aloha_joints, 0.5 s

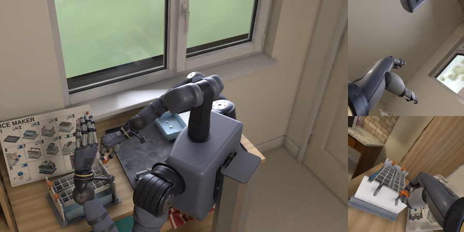R joints 75 46 -111 97 11 6 63, 534 -74 157, 18 39 -90, 45 78 43, 2, tips 16 34 124, 16 57 125, 7 45 63, -10 43 56, -22 42 50. L joints 1 14 7 138 -26 30 51, 392 167 589, 73 -49 47, 56 4 -83, 96, tips 15 12 123, 21 -106 124, 4 -106 125, -13 -107 122, -28 -104 102. Torso joints 814. Base. Camera -402 930 1532, 39 -66 -64, -85 -53 3
[0.021, 0.249, 0.118, 2.405, -0.452, 0.528, 0.887, 1.00, 0.015, 0.012, 0.123, 0.021, -0.106, 0.124, 0.004, -0.106, 0.125, -0.013, -0.107, 0.122, -0.028, -0.104, 0.102, 1.316, 0.807, -1.944, 1.686, 0.191, 0.098, 1.096, 0.02, 0.016, 0.034, 0.124, 0.016, 0.057, 0.125, 0.007, 0.045, 0.063, -0.010, 0.043, 0.056, -0.022, 0.042, 0.050, 0.814, 0.000, 0.000, 0.000]

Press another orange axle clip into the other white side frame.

[0.021, 0.249, 0.118, 2.404, -0.451, 0.529, 0.887, 1.00, 0.015, 0.012, 0.123, 0.021, -0.106, 0.124, 0.004, -0.106, 0.125, -0.013, -0.107, 0.122, -0.028, -0.104, 0.102, 1.296, 0.779, -1.934, 1.644, 0.181, 0.127, 1.075, 0.00, 0.017, 0.048, 0.119, 0.019, 0.043, 0.120, 0.007, 0.045, 0.063, -0.010, 0.043, 0.056, -0.021, 0.042, 0.050, 0.814, 0.000, 0.000, 0.000]
